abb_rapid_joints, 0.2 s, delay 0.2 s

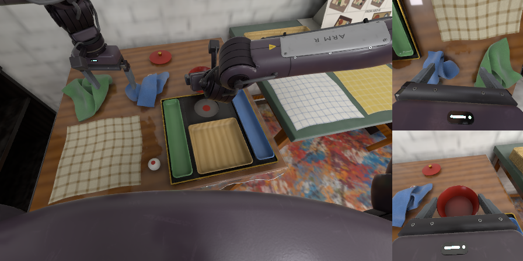R joints 108 28 -110 117 -55 -46 -21, 565 -21 789, 82 17 -54, 21 -98 0, 99. L joints 133 41 -131 97 -76 29 138, 506 266 802, 0 0 -100, 0 100 0, 110. Torso joints 475. Base. Head 0 60. Camera 122 1 1169, 50 0 -87, 0 -100 0
T_ROB_R: MoveAbsJ [108.4,28.1,-110.4,117.0,-54.8,-46.1,-21.0], vmax, fine, tool0;
T_ROB_R: g_MoveTo 99.1;
T_ROB_L: MoveAbsJ [133.0,41.4,-131.1,97.0,-76.5,29.3,137.7], vmax, fine, tool0;
T_ROB_L: g_MoveTo 110.0;
Set_torso [475.2];
Set_base [0.0,0.0,0.0];
Set_head [0.0,59.9];

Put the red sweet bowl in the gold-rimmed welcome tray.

T_ROB_R: MoveAbsJ [107.9,28.9,-108.4,128.3,-67.9,-50.9,-6.2], vmax, fine, tool0;
T_ROB_R: g_MoveTo 96.5;
T_ROB_L: MoveAbsJ [133.0,41.4,-131.1,96.9,-76.5,29.3,137.6], vmax, fine, tool0;
